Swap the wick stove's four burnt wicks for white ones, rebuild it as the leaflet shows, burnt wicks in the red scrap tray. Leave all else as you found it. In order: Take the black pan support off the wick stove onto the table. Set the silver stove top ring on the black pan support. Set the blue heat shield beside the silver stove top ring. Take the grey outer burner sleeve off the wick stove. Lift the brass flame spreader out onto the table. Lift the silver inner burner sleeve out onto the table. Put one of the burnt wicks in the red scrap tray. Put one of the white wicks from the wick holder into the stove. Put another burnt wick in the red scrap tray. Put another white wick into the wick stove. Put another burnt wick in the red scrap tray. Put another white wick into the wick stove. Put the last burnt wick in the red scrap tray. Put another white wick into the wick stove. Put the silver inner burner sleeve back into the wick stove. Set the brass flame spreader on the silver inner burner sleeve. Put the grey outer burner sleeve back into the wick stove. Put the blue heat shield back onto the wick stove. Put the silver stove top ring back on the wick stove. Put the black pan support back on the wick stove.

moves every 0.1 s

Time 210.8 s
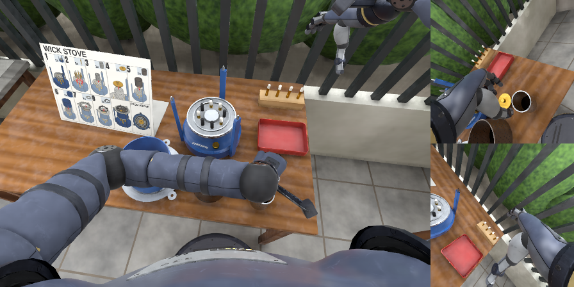C560 R574585370500600500479500598096t515466609i521626610m504627611r487628607l470622587e631550285 L541637303500600499442499418038t515491625i515419626m506456574r490460566l479461560e447601297 E495560

R523486526 L488458526500504500500t500491500i500512500
R517498518 L485463532500504500500t500491500i500511500
R509506510 L483467537500503500500t500491500i500506500
R504507504 L481473541500503500500t500490500i500504500
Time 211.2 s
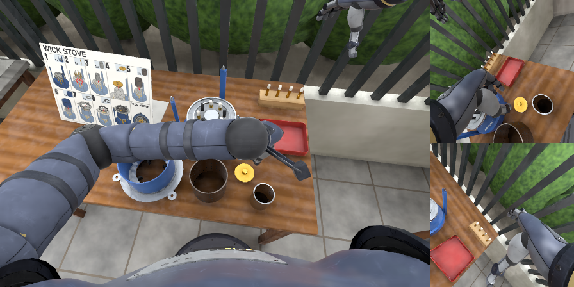C560 R582583378500600500478500598096t515466609i521626610m504627611r487628607l470622587e629550287 L535621316500600500438500421021t515480625i515433626m506456574r490460566l479461560e441592303 E495560

L480478543500504500500t501493498i501509498m500500499r500500499l500499499
L479482545500504500500t500497500i500502500m500501500r499500500l500499500e479479508
L479486546500503500500t500495499i500505499m500500499r499500500
L479491547500503500500t501489498i501508498m500500497r500499498l501500498
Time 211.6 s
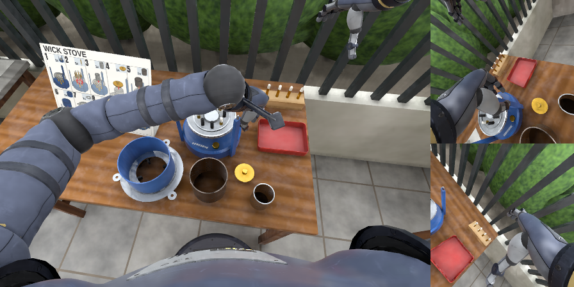C560 R582584378500600500479500598096t515466609i521626610m504627611r487628607l470622587e630550287 L528613333500600499434499425012t515473624i516437625m506457574r490460566l478461559e433583307 E495560

L479496547500504499500t500499500i500497500m500499500r501500500l501500500
L479502546501503499500i499495501m500500501
L480509544501503500500
L482518537500503500500
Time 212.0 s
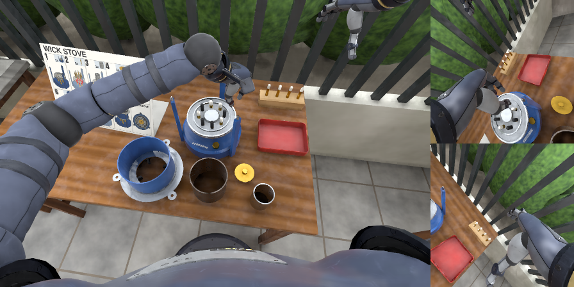C560 R582584378500600500479500598096t515466609i521626610m504627611r487628607l470622587e630550287 L518614355500600499430499428011t515471624i515435625m506456574r491460566l479461559e428580307 E495560

L486526530500503500500
L490536522501503500500
L493540515501503500500e502512495
L496535507e502511495
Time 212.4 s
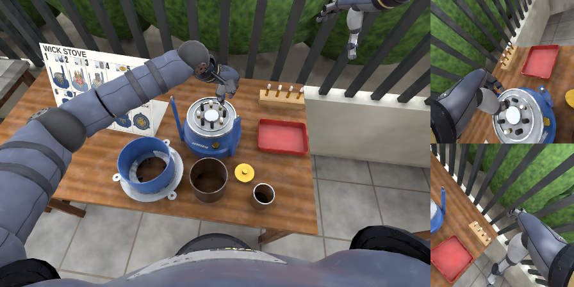C560 R582584378500600500479500598096t515466609i521626610m504627611r487628607l470622587e630550287 L513628366500600499427499432011t515472624i515435625m506456574r491460566l479461559e429584306 E495560

L498526503501501499500e502509496
L500514500
hold
L500500500500500500500
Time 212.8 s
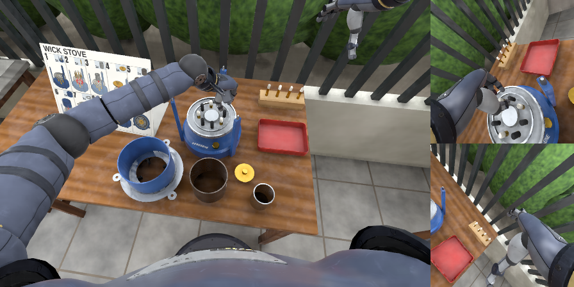C560 R582584378500600500479500598096t515466609i521626610m504627611r487628607l470622587e630550287 L513635366500600500426500433011t515472624i515435625m506456574r491460566l479461559e429586304 E495560

hold
hold
hold
hold
L499507500
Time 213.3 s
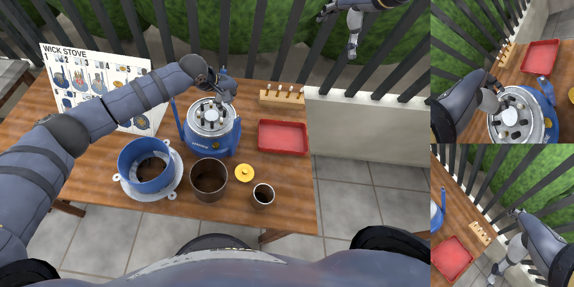C560 R582584378500600500479500598096t515466609i521626610m504627611r487628607l470622587e630550287 L513635367500600500426500433011t515472624i515435625m506456574r491460566l479461559e429586304 E495560

L499515501
L499518501
L500516500t500495500i501504500
L500513500i501505500
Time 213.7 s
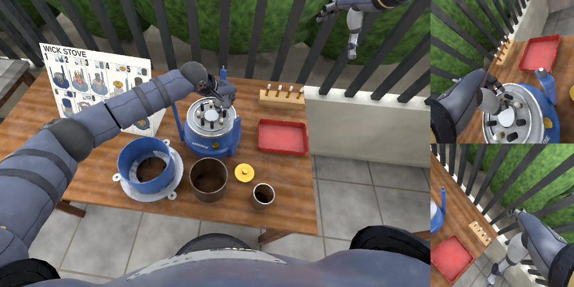C560 R582584378500600500479500598096t515466609i521626610m504627611r487628607l470622587e630550287 L513641367500600500426500433011t515471624i515435625m506456574r491460566l479461559e431589303 E495560

L500509500t500495500i501505500
Lt500496500i500505500
L500501499t500496500i500505500
Lt500496500i500505500
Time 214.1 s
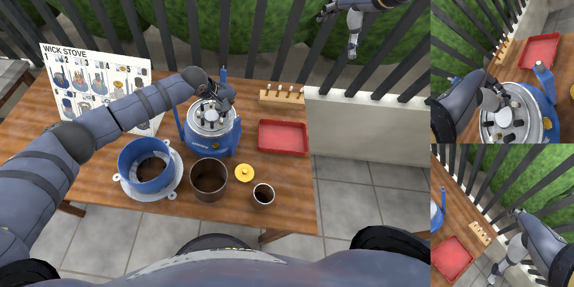C560 R582584378500600500479500598096t515466609i521626610m504627611r487628607l470622587e630550287 L513644367500600500426500433002t515466625i516441626m506457574r491460566l479461559e431590303 E495560

Lt500498499i500503499
Lt500494498i501507497m500500499r499500499l500500499
Lt501490497i502511496m500500497r499500497l500500497
Lt501489496i502511496
